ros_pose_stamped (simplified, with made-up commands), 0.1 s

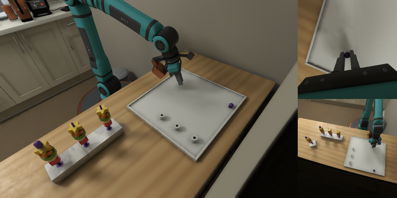R 574 186 52, 26 22 -94, 63 -78 -1, 17. Camera 975 -306 540, -58 42 -70, 63 77 -6
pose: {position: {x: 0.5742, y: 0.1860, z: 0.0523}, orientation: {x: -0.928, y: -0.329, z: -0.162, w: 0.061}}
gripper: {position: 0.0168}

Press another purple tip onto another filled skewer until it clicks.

pose: {position: {x: 0.5742, y: 0.1275, z: 0.0809}, orientation: {x: -0.941, y: -0.291, z: -0.166, w: 0.050}}
gripper: {position: 0.0000}
